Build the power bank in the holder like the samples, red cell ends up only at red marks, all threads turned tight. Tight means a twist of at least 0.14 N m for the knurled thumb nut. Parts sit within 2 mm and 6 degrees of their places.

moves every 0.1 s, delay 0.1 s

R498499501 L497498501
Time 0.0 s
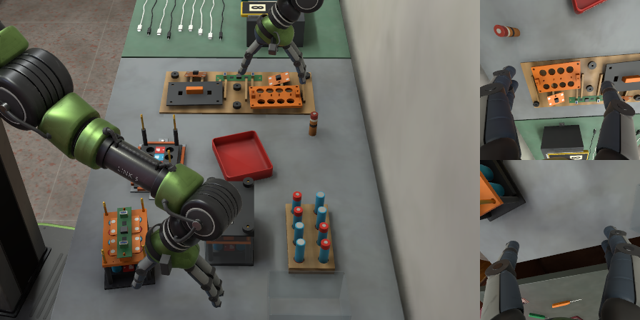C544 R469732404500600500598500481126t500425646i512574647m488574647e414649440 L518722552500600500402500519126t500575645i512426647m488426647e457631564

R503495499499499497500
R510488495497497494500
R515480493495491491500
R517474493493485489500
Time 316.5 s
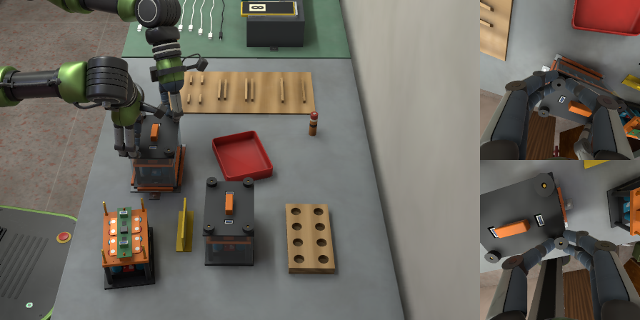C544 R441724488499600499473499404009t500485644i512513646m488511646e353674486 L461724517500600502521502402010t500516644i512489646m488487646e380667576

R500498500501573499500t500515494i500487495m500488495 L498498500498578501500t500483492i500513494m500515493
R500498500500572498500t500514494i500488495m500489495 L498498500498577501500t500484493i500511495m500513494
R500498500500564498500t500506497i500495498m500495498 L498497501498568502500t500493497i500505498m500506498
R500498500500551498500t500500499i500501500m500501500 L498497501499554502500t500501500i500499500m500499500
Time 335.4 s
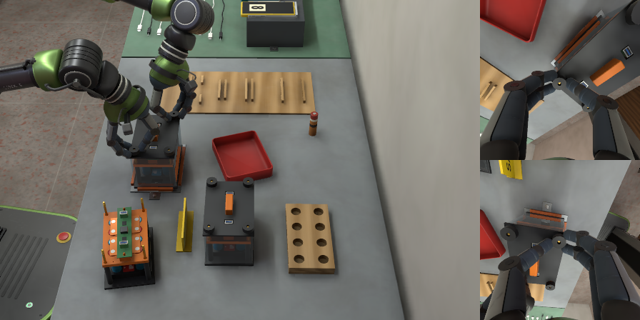C544 R441724488500600501403500476014t500481644i512514646m488509645e338679491 L460724517501600500421501438013t500517645i512487646m488486646e399650568

R499499500500434500500 L499499500500431500500
R499499501500429499500 L499498500499426500500t500501499
R499498501501428499500t500496502i500496501m500500502 L498499500498424500500t500497500i500502501m500502501
R499498501501427499500 L498498500498424499500i500503501
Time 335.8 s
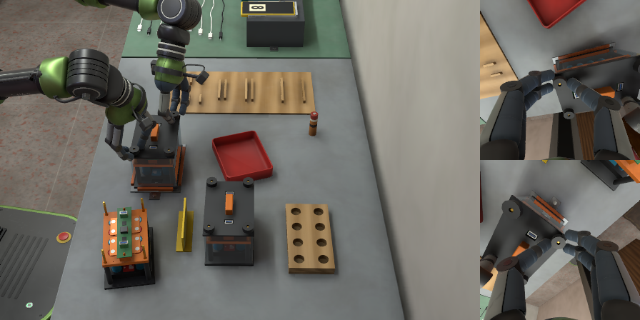C544 R441724488499600499435498424018t500478644i512516646m488511645e344677488 L461724517500600502475502403020t500520645i512483646m488483646e389661573

R499498501501429500500i500495500 L499498500498425499500t500497501m500503501
R499498502502438500500t500508498i500494497m500496498 L500498499498435499500t500502500i500505500m500504500
R499498502502454501500t500517494i500489494m500489495 L500498499498452498500t500499500i500501500m500501500
R500498502501489500500t500523491i500483492m500485493 L499499499499489499500t500492497i500506498m500506498
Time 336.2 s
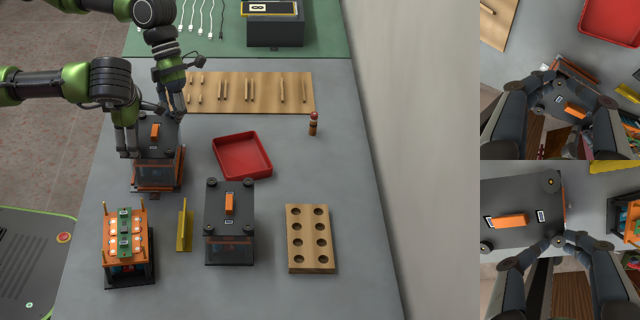C544 R441724487501600499497499400020t500475646i512513647m488511647e356672485 L461724517499600502545502411016t500518646i512486647m488484647e378669576

R500498502500524500500 L498499500500526500500t500483493i500512495m500512495
R500498502500551500500i500480492 L498499500500554500500t500479490i500516492m500517492
R501498501500565500500t500516493i500480491 L498498500499568500500t500486494i500512495m500511495
R501498501500571499500m500492497 L498498500499574500500t500486494
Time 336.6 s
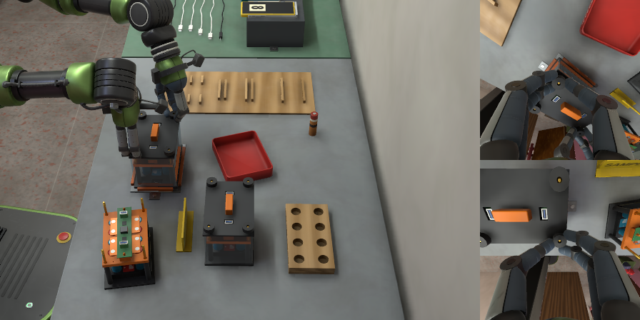C544 R440724488500600499499499400008t500484643i512513646m488504643e355673485 L461724517500600502546502411010t500515644i512488646m488487646e378669576

R501498500500573499500t500514494i500482492m500494498 L498498500498577501500t500484493i500512495m500512496
R501498500500573498500t500516493i500480491m500493497 L498498500498578501500t500481491i500514494m500513494
R501498499501572498500t500514495i500484494m500495498 L498498501498577501500t500485493i500511495m500511495
R502498498500563497500t500506498i500494498m500498499 L498497501498567502500t500494498i500504499m500504499
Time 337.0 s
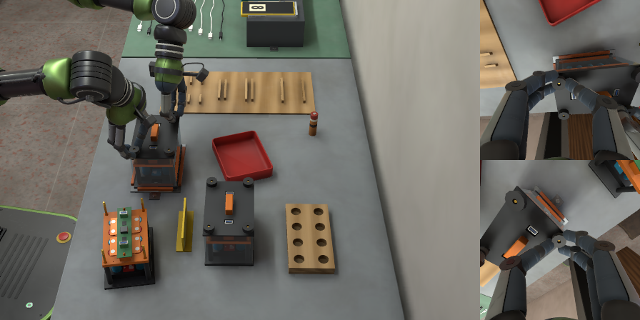C544 R440724488498600499437498422008t500483643i512513646m488503644e344677488 L460724517501600502478502403010t500515644i512489646m488487646e389661573

R502498498500549497500t500500499i500501500m500501500 L498497501499552502500t500501500i500499500m500499500
R501498498500514498500t500499500i500503500m500502500 L499497501500515501500t500502500i500497500m500497500
R500498498500478499500t500498500i500504500m500503500 L499498501500476501500t500503500i500496500m500496500
R499498498499450499500t500497500m500503500 L499498501500446500500t500503500i500496500m500496500
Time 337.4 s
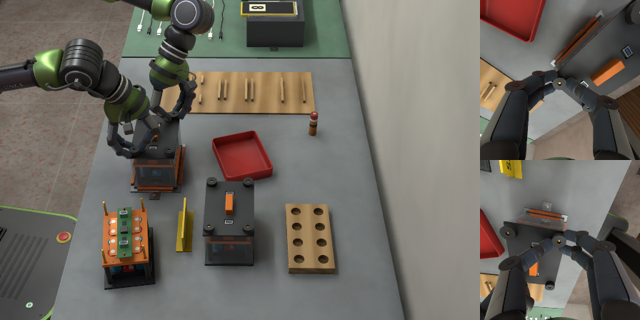C544 R441724488499600500403499475011t500481643i512514647m488505644e338679491 L460724517501600500421501439013t500517645i512487646m488486646e399650568

R499498499500436499500m500503500 L499499501500431500500
R499499500500430499500m500503500 L499499500499426500500
R500498500501427499500t500499502i500496500m500505503 L499499499499424500500t500502501i500502501m500502501
R500499500501426499500t500508502i500494500 L499499499498424500500i500504501m500503501
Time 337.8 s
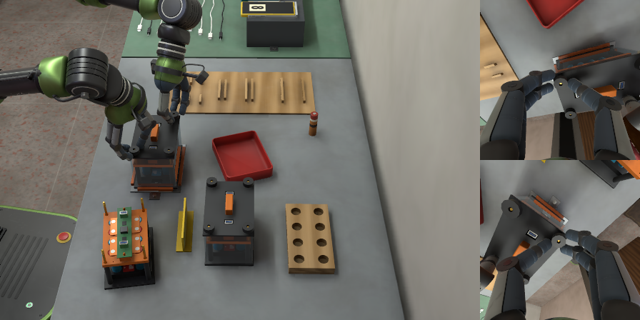C544 R440724488499600499433499426016t500479643i512517647m488507644e344677488 L461724517500600502473502404020t500521645i512484646m488483646e389661573

R500498500502427499500m500505502 L499498499498425499500m500504501
R499498501502437500500t500503500i500497499m500499500 L499498499498434498500i500504500m500505500
R498499501501449501500t500506496i500490496m500491497 L499498499498446498500t500495498i500504498m500504498
R498499501501467501500t500513492i500484492m500484493 L500498498499465498500t500487496i500508496m500509496
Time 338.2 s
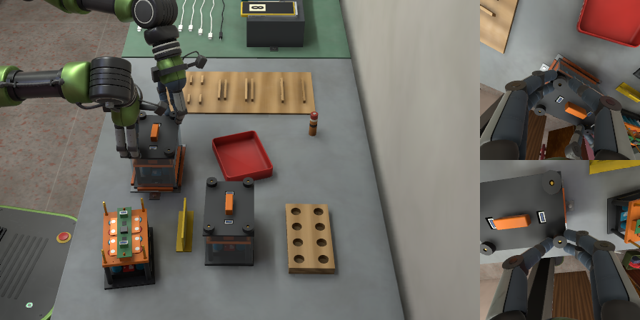C544 R441724488501600499496499400014t500482646i512514648m488512647e356672485 L461724517499600502543502410019t500522645i512487647m488485647e378669576

Rt500516492i500482492m500484493 L500499499499481499500t500480492i500514494m500515493
R499498502t500516492i500481491m500487494 Lt500481492i500514493m500516493
R499498502500497500500t500517493i500480492 Li500516493m500518492
Ri500480491m500490496
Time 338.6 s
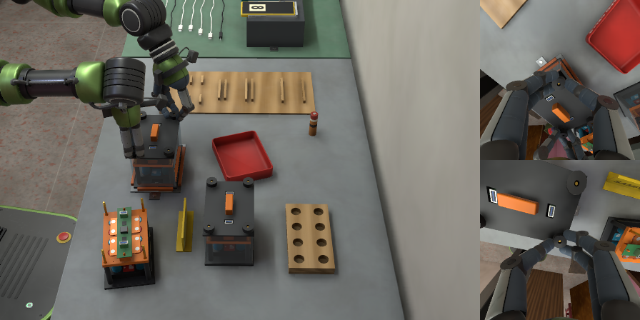C544 R440724487500600500532500405009t500484643i512513646m488505644e360670485 L461724517500600500574500433010t500515643i512490646m488486646e375670576

hold
Ri500479491
R500498502500503500500 L499498499500503500500
R500498502500520500500 L498498500500520500500
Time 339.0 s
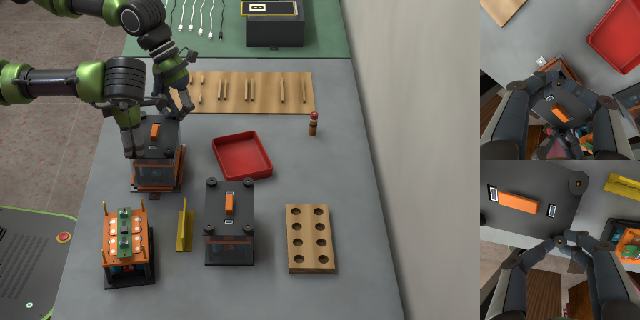C544 R440724488500600500533500406008t500484644i512514647m488505645e360670485 L461724517500600500575500434009t500515643i512490645m488486646e375670576

R500498502500540499500 L498498500500542501500
R501498502500557499500 L498498500500560501500
R501498502500567499500 L498498499500571500500
R501498501501571499500t500511496i500484494m500495498 L498498499499575500500
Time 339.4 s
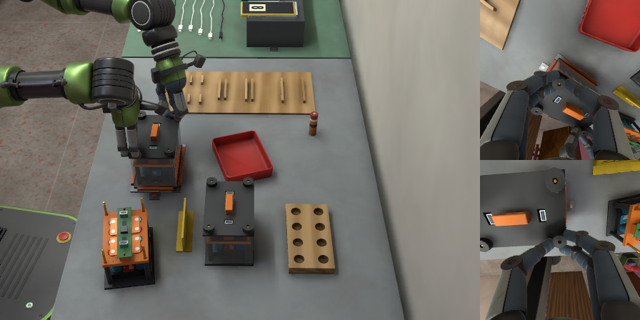C544 R441724488500600499492499400008t500484644i512513647m488505645e355673485 L461724517500600502540502408009t500515643i512491645m488487646e378669576

R501498500501572499500t500512495i500483493m500494497 L498498499498577500500
R501498500501572499500m500494498 L498498500498577501500
R501498499501572498500t500512495i500486494 L498498500498577501500t500485494i500512495m500514495
R501498499500564498500t500505498i500494498m500498499 L497497501499568502500t500494498i500505498m500506498
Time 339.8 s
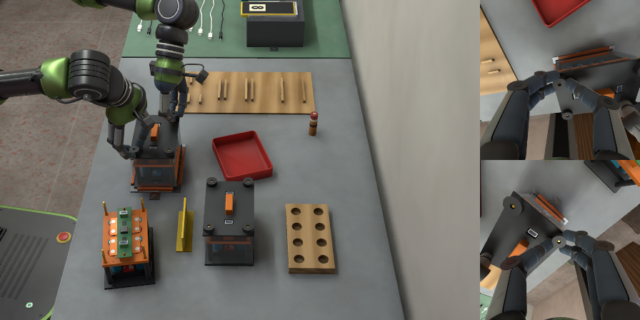C544 R441724488498600500424499435009t500483644i512512647m488505645e344677488 L461724517501600502460502409009t500516643i512491645m488488646e389661573

R501498499500551498500t500501500i500501500m500501500 L497497501499554502500t500501500i500499500m500499500
R500498498500517498500t500499500i500502500m500502500 L498498501500518501500t500502500i500498500m500498500
R500498499499480499500t500497500i500503500m500503500 L499498501500479501500t500502500i500497500m500497500
R499499499499451499500t500496500i500504500m500504500 L499499501500449500500t500502500i500497500m500497500
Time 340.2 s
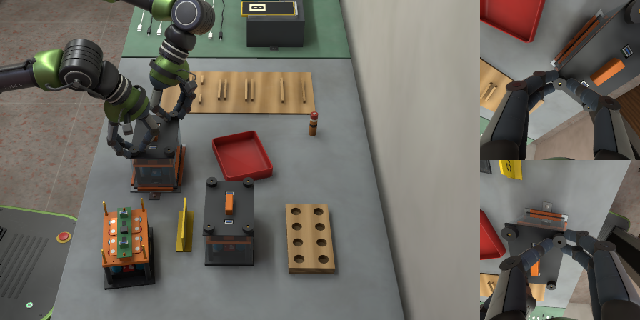C544 R441724488500600501403500476012t500481644i512514647m488507646e338679491 L460724517500600500421500439013t500518644i512489646m488486646e399650568

R498499499499436499500t500496500m500504500 L499499501500433500500
R499499500500429499500t500498500m500504500 L499499500499426500500
R499499500500427499500t500500501i500496500m500503501 L499498499499424500500t500503501i500501501m500502500
R499499501501426500500t500509501i500494500m500502501 L499498499499423499500i500502500m500504500
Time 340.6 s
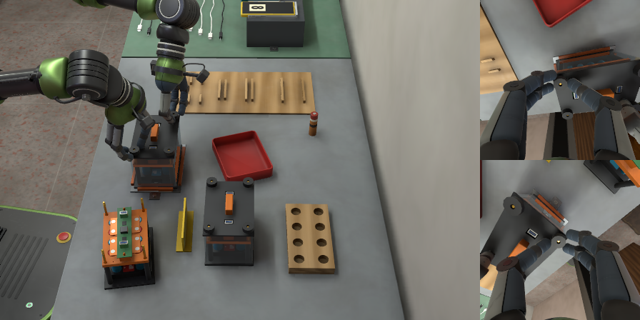C544 R441724488500600499439499421020t500477644i512518647m488511645e343677488 L461724517500600502481502402018t500520644i512486646m488484646e389661573

R499498501501427500500t500510501m500502501 L499498500499424499500i500503500
R498498502501436501500t500501500i500497499m500499500 L499498499498433498500t500500501i500501500m500501500
R498499501501449501500t500505497i500491496m500492498 L500498499498446498500t500491497i500506497m500507497
R499499501501482501500t500512493i500484493m500486495 L499498498498481498500t500482493i500512495m500513494
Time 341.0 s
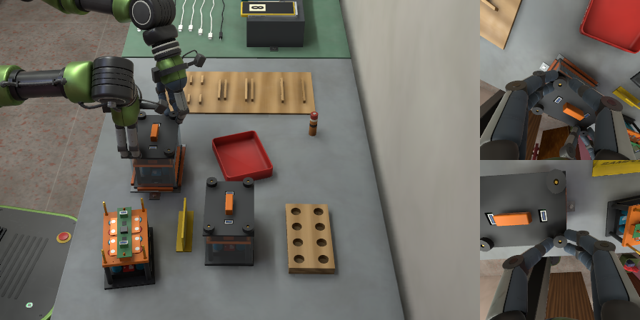C544 R441724488501600499510499400015t500482646i512515648m488512646e355673486 L461724518499600501556502417018t500522645i512488646m488485647e378669576

R500499501501518500500t500518491i500481492m500484493 L499499499499519499500t500479491i500515493m500517493
R500499501501547500500 L498498499500550500500t500485493
R500498502500563499500t500518492i500481492m500486494 L498498499500567500500t500485494i500515494m500516494
R501498501501569499500m500490496 L498498499499574500500
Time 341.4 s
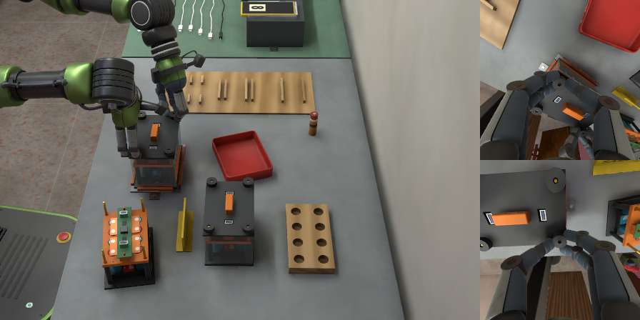C544 R441724488500600499502499400009t500484644i512514647m488506644e355672485 L461724517500600501549501413009t500516643i512491645m488487646e377669576

R501498500501572499500t500512495i500484494m500497499 L498498499498576501500
R501498499501573499500t500514494i500483493m500496498 L498498499498577501500t500484493
R501498499500572499500m500495498 L497498500498577501500t500485494i500512495m500513495
R501498498500565498500t500507498i500493498m500497499 L497498500498569501500t500493498i500505498m500506498
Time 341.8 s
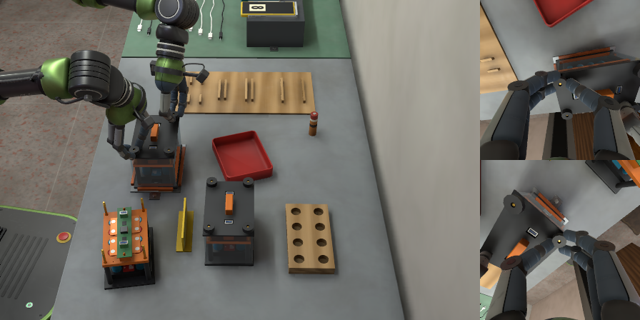C544 R441724488499600500432499426008t500483644i512513647m488504644e344677488 L461724517500600502471502404009t500517643i512492645m488488646e389661573

R501497498500553497500t500501500i500501500m500500499 L497498501499556501500t500501500i500499500m500499500
R500498498500521498500t500499500i500502500m500502500 L497498501500522501500t500502500i500498500m500498500
R500498498499484499500t500498500i500504500m500503500 L498498500500483501500t500502500i500497500m500497500
R499498498499454499500t500497500i500504500m500504500 L499499500500451500500t500502500i500498500m500497500
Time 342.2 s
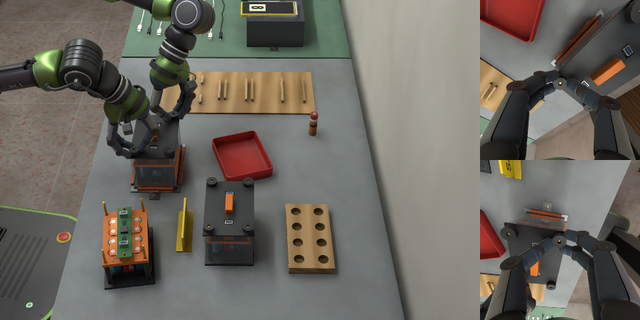C544 R441724488500600501403500475012t500482644i512515647m488506644e338679491 L460724517500600500421500438014t500519644i512489646m488486646e399650568

R499498498499437499500t500497500i500504500 L499499500500433500500
R499499499500430499500t500497499m500504500 L499498500499426500500i500498500
R499499500501427499500t500499501i500497500m500504503 L499498500499423499500t500502502i500497501m500501501
R500499501501426499500t500508501i500494500m500505502 L499498499499423499500t500493502i500498501m500504501
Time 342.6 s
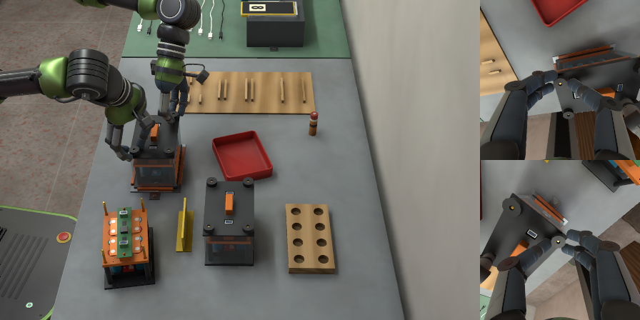C544 R440724488499600499437499422019t500478644i512519647m488510644e343677488 L461724517500600502478502402017t500521644i512488646m488484646e390660573

R499498501501426500500 L500498499499423499500t500491501m500504500
R499498502501434500500t500507500i500497499m500500501 L500498499498432498500t500496499i500505499m500505498
R498499501501447501500t500505497i500494497m500492498 L500499500498444498500t500490495i500512496m500512495
R498499501501478501500t500512493i500486494m500486495 L500499499498477498500t500483491i500518493m500519492
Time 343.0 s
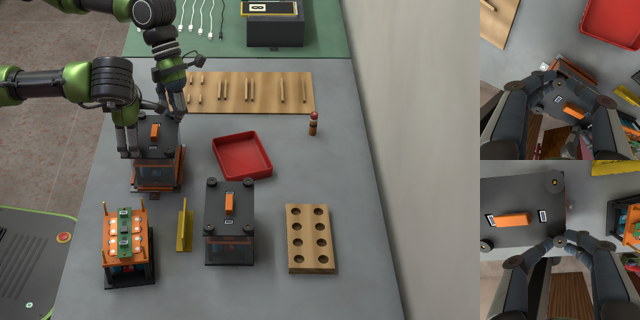C544 R441724488501600499508499400014t500483646i512515647m488513647e355673486 L461724517499600502555502416014t500517646i512487646m488485647e378668576

R499499501501515501500t500512493i500485494m500487494 L499498499499515499500t500482491m500519492
R499498501501545500500t500509495i500487495m500491496 L498498499500547500500t500482491m500520491
R500498501501562500500t500510496 L498498499500565500500
R500498501501569499500t500512495i500486494m500492497 L498498499499573500500t500488495i500509497m500515494
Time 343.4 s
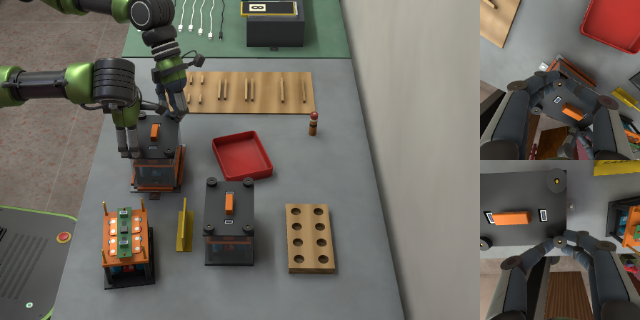C544 R441724488500600499495499400010t500483644i512514646m488508645e356672485 L461724517499600502543502410010t500516644i512491645m488487646e377669576

R500498500500571499500i500487495 L498498499498576500500i500508497
R500497500500572499500m500493498 L497498499498577501500t500486495i500509497m500515494
R500497499500572499500t500513495 L497498500498577501500t500487495i500508497m500513495
R501497499501565498500t500507498i500494498m500497499 L497498500498570501500t500494498i500504499m500506498
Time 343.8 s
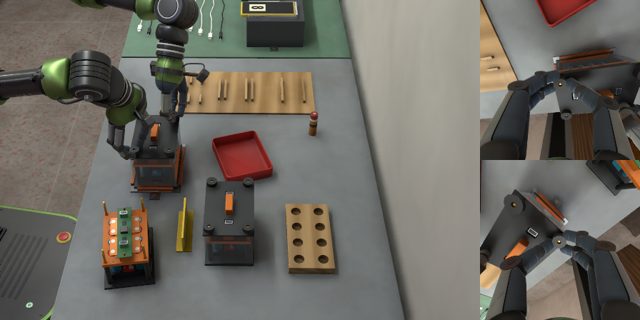C544 R441724488499600499434498425010t500483644i512513646m488507645e344677488 L461724517501600502474502404010t500517644i512491646m488487646e388661574

R501497498500554497500t500501500i500501500m500501500 L496497501498558501500t500500499i500499500m500499500
R500498498500525498500t500499500i500502500m500502500 L497497501499527501500t500501500i500498500m500498500
R499498499499488499500t500498500i500503500m500503500 L497498500500487501500t500502500i500497500m500497500
R499499499499456500500t500497499i500503499m500503499 L498499500500453500500t500503500i500497499m500496500
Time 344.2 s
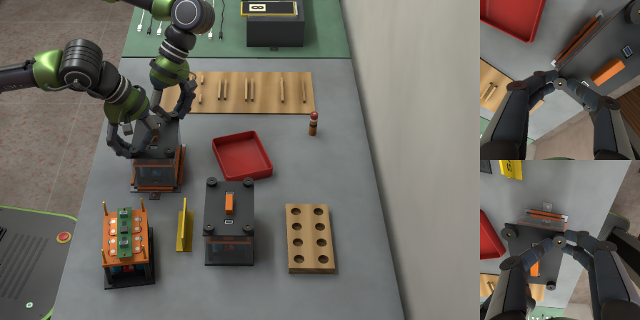C544 R441724488500600501403500476014t500481644i512515646m488509646e338679491 L460724517500600500421500439015t500519644i512489646m488485647e399650568

R498499499499438500500i500502500m500502499 L499499501500434500500t500503500
R499499500500430499500i500502500 L499499500499426500500t500501500
R499498501501427499500t500498501i500501501m500502501 L500498500499424500500t500501501i500499501m500501500
R499498502501427499500t500496502i500497501m500500502 L500498500499423499500t500493501i500502501m500505500
